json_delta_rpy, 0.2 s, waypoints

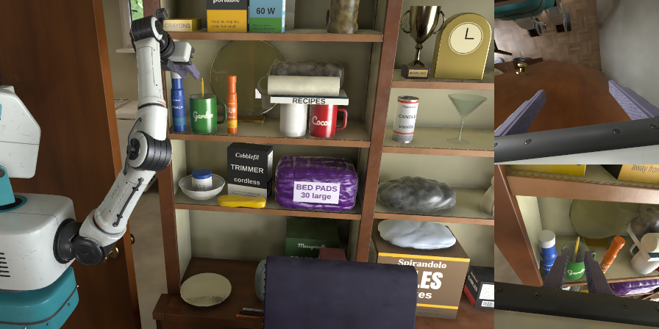R 418 -418 856, 83 -17 -53, -20 -98 0, 32. L 405 241 638, 0 0 -100, 0 100 0, 128. Camera -782 -738 1047, 92 11 -37, 12 -99 0

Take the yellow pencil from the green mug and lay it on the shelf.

{"right": {"position": {"x": 12.0, "y": -3.3, "z": -8.0}, "grip": 0.22}, "left": {"position": {"x": -0.1, "y": -0.1, "z": 0.2}}}
